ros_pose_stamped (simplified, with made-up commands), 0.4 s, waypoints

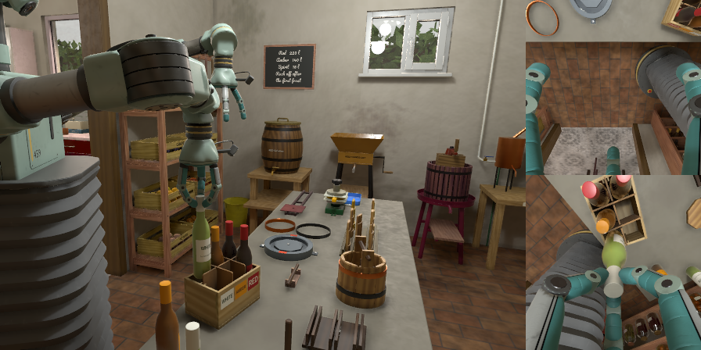R 450 -61 294, -1 0 -100, -13 -99 0, 13, tips 0 -14 146, 13 8 146, -12 7 146. L 540 286 474, 0 0 -100, 0 -100 0, 142, tips 0 82 147, 71 -41 147, -71 -41 147. Base. Camera 428 -874 536, 20 96 -22, 98 -20 2
right_pose: {position: {x: 0.4496, y: -0.0606, z: 0.2940}, orientation: {x: -0.998, y: 0.063, z: 0.004, w: 0.001}}
right_gripper: {position: 0.0132}
right_thumb: {thumb_x: 0.0000, thumb_y: -0.0143, thumb_z: 0.1460}
right_index: {index_x: 0.0130, index_y: 0.0078, index_z: 0.1457}
right_middle: {middle_x: -0.0122, middle_y: 0.0074, middle_z: 0.1460}
left_pose: {position: {x: 0.5404, y: 0.2865, z: 0.4740}, orientation: {x: 1.000, y: 0.000, z: -0.001, w: 0.001}}
left_gripper: {position: 0.1421}
left_thumb: {thumb_x: 0.0000, thumb_y: 0.0820, thumb_z: 0.1466}
left_index: {index_x: 0.0711, index_y: -0.0410, index_z: 0.1465}
left_middle: {middle_x: -0.0711, middle_y: -0.0411, middle_z: 0.1465}
base: {forward: 0.0000, left: 0.0000, turn_left: 0.000}

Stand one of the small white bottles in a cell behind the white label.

right_pose: {position: {x: 0.4496, y: -0.0606, z: 0.2190}, orientation: {x: -0.998, y: 0.069, z: 0.000, w: 0.000}}
right_gripper: {position: 0.0121}
right_thumb: {thumb_x: 0.0000, thumb_y: 0.0080, thumb_z: 0.1326}
right_index: {index_x: -0.0130, index_y: -0.0092, index_z: 0.1257}
right_middle: {middle_x: 0.0147, middle_y: -0.0103, middle_z: 0.1241}
left_pose: {position: {x: 0.5409, y: 0.2859, z: 0.4739}, orientation: {x: 1.000, y: 0.000, z: 0.000, w: 0.000}}
base: {forward: 0.0011, left: 0.0002, turn_left: 0.000}
